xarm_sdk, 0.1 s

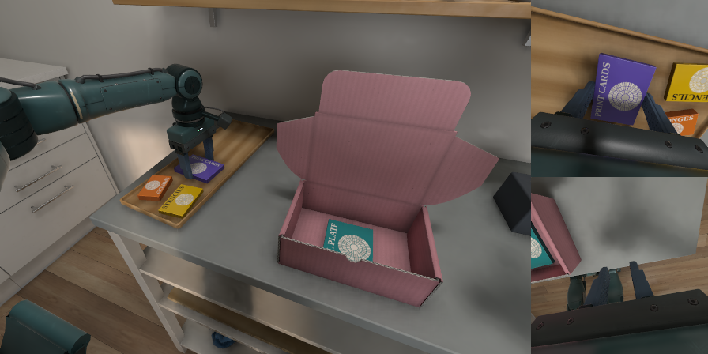R 380 -236 962, -1 -1 -100, 3 -100 1, 32. L 534 381 842, -1 0 -100, -99 11 1, 73. Base. Head 22 38. Camera 110 32 1213, 73 29 -62, 37 -93 0
right.set_servo_cartesian([380.4, -236.2, 961.6, 179.7, 0.5, 1.9])
right.set_gripper_position(249)
left.set_servo_cartesian([534.1, 381.3, 842.2, 179.7, -0.1, -96.2])
left.set_gripper_position(568)
base.move(0.0, 0.0, 0.0)
head.move(21.6, 38.0)

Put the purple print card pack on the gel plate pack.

right.set_servo_cartesian([380.3, -236.3, 961.6, 179.7, 0.5, 1.9])
left.set_servo_cartesian([534.0, 381.3, 860.2, 179.7, -0.1, -96.1])
left.set_gripper_position(542)
base.move(0.1, 0.0, 0.0)
head.move(21.5, 38.0)
